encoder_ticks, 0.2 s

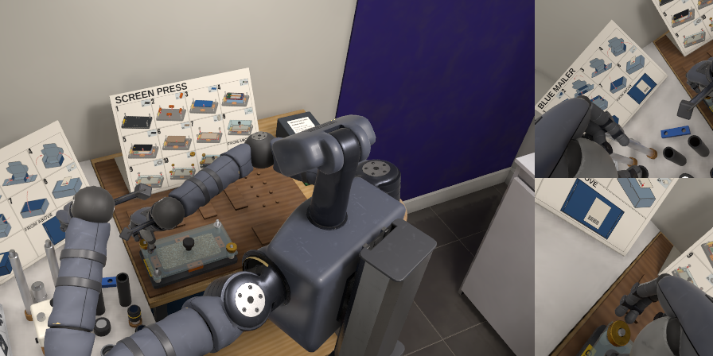R joints 77 -2 -92 91 41 -97 100, 498 114 68, 0 -1 -100, 99 -16 0, 38, tips 15 20 124, 23 73 125, 6 73 125, -10 40 64, -21 39 57. L joints 128 84 -92 128 97 -84 32, 400 310 321, -1 0 -100, -97 25 0, 14, tips 15 -27 124, 15 -67 125, 6 -43 74, -10 -40 66, -21 -39 60. Torso joints 646. Base. Camera -383 739 1311, 46 -57 -68, -73 -68 7
2925,2026,1006,3085,2512,943,3191,38,15,20,124,23,73,125,6,73,125,-10,40,64,-21,39,57,3499,3009,1007,3507,3148,1093,2409,14,15,-27,124,15,-67,125,6,-43,74,-10,-40,66,-21,-39,60,646,0,0,2048

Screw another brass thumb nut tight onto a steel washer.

2929,2030,1011,3093,2515,938,3189,38,15,20,124,23,74,125,6,73,125,-10,40,65,-21,39,59,3499,3008,1007,3507,3148,1093,2409,14,15,-26,124,15,-67,125,6,-43,73,-10,-40,66,-21,-39,59,646,0,0,2048
